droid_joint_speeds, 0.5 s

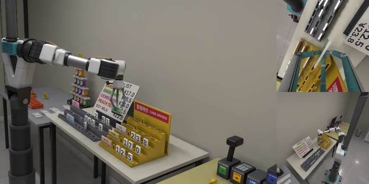R joints 67 70 -78 116 79 -86 61, 488 -371 206, -1 0 -100, 97 -26 -1, 3, tips 0 -12 199, 5 4 199, -4 4 199. Torso joints 523. Base. Camera -898 -1525 774, 79 56 -24, 59 -80 6

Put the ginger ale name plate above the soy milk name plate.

[-0.11, 0.16, 0.02, -0.26, 0.02, 0.15, -0.40, 1.00, 0.000, 0.000, 0.000, 0.000, 0.000, 0.000, 0.000, 0.000, 0.000, 0.000, 0.000, 0.000, 0.000]
